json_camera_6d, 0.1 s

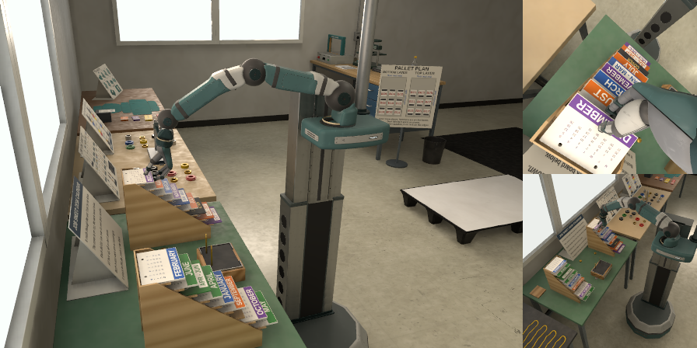R -432 1 1677, -75 66 8, 61 64 47, 7, tips 15 35 126, 21 58 127, 4 57 126. Base. Camera 1750, 2 -92 -38
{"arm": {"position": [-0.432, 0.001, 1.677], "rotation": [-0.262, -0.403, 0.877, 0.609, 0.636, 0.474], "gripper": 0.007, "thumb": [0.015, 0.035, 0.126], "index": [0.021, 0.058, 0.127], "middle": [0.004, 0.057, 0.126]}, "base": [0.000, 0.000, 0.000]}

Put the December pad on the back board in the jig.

{"arm": {"position": [-0.432, 0.002, 1.677], "rotation": [-0.263, -0.402, 0.877, 0.610, 0.635, 0.474], "gripper": 0.000, "thumb": [0.017, 0.054, 0.119], "index": [0.020, 0.046, 0.122], "middle": [0.004, 0.053, 0.123]}, "base": [0.000, 0.000, -0.001]}
